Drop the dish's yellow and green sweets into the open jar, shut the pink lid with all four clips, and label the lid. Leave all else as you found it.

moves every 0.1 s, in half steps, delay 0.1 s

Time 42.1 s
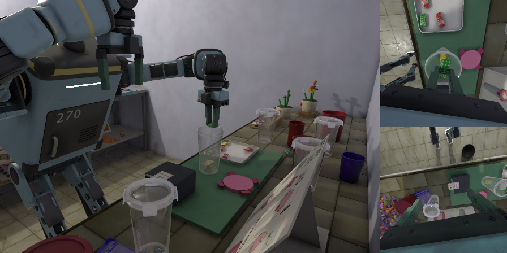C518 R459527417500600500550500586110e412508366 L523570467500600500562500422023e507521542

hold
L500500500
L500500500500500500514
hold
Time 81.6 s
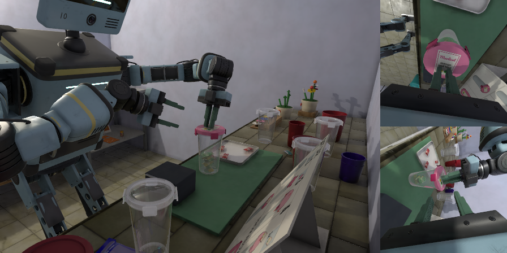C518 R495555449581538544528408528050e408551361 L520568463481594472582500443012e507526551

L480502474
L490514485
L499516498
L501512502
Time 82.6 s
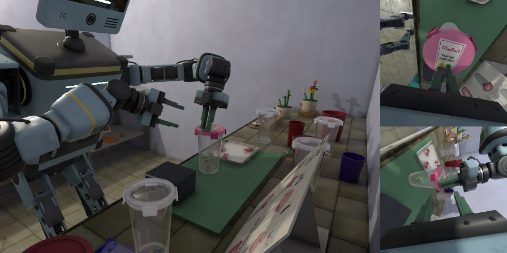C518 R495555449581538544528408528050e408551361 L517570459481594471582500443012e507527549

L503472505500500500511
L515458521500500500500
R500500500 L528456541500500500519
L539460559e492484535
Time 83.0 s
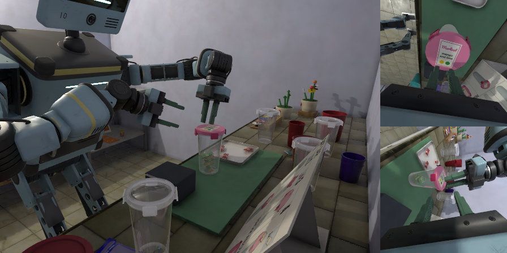C518 R495555449581538544528408527050e408551361 L519564463481594472582500443029e507525550

L547470569500500500517e488484542
L548472572
L546472567501500498508
R498506499499500502500 L535486553
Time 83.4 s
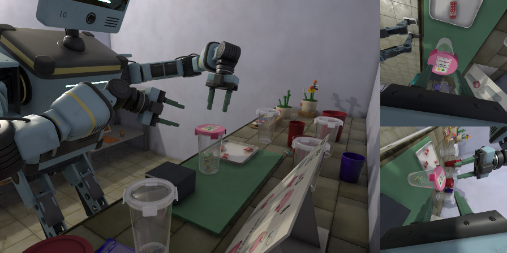C518 R495555449581538544528408528050e408550361 L530556479481594471582500443060e504522560

L525486536
R500500500 L512492518
L505498505
hold
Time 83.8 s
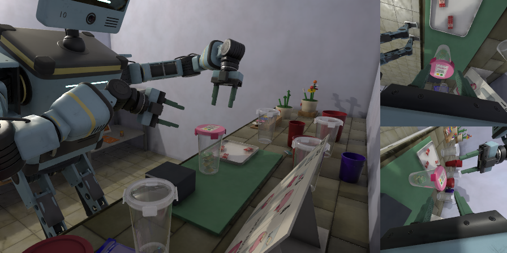C518 R495555449581538544528408528050e408550361 L534554484481594472582500443060e504522562

hold
hold
hold
hold
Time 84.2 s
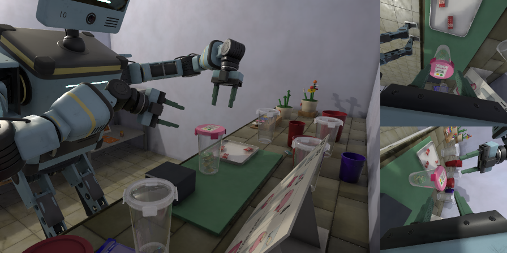C518 R495555449581538544528408528050e408550361 L534554484481594472583500444060e504522562

hold
hold
hold
hold
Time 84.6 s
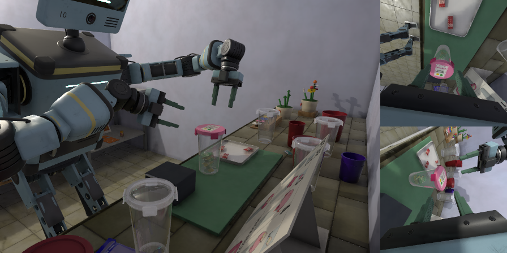C518 R495555449581538544528408528050e408550361 L534554484481594472583500444060e504522562

done
